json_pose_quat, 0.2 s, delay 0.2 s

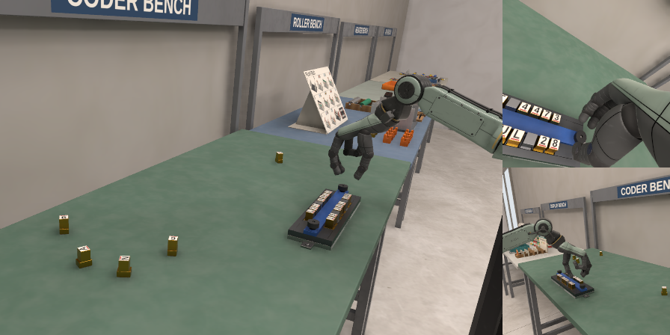R 177 -421 960, 0 1 -100, 24 -97 -1, 35, tips 20 29 148, 31 83 150, 8 83 149, -13 48 80. Base. Camera 1103 350 1323, -59 -75 -31, -80 59 9
{"arm": {"position": [0.177, -0.421, 0.960], "rotation": [0.006, -0.993, -0.119, 0.000], "gripper": 0.035, "thumb": [0.020, 0.029, 0.148], "index": [0.031, 0.083, 0.150], "middle": [0.008, 0.083, 0.149], "ring": [-0.013, 0.048, 0.080]}, "base": [0.000, 0.000, 0.000]}

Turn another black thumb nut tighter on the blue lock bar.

{"arm": {"position": [0.165, -0.439, 0.930], "rotation": [0.001, -0.988, -0.158, 0.002], "gripper": 0.036, "thumb": [0.020, 0.030, 0.148], "index": [0.031, 0.084, 0.150], "middle": [0.008, 0.084, 0.150], "ring": [-0.013, 0.048, 0.081]}}
